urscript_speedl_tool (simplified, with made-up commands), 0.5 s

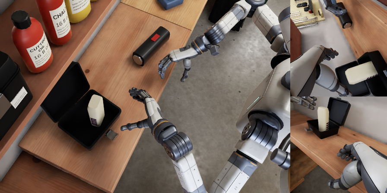R 180 905 558, -17 85 -50, -99 -16 7, 67, tips 15 6 124, 21 88 125, 4 88 125, -12 89 122, -27 90 109. L 13 797 355, -83 50 24, -27 0 -96, 96, tips 15 12 123, 21 -105 124, 4 -106 125, -12 -106 122, -29 -104 102. Camera 981, 7 89 46, 100 -8 0

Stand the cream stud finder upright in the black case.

halt
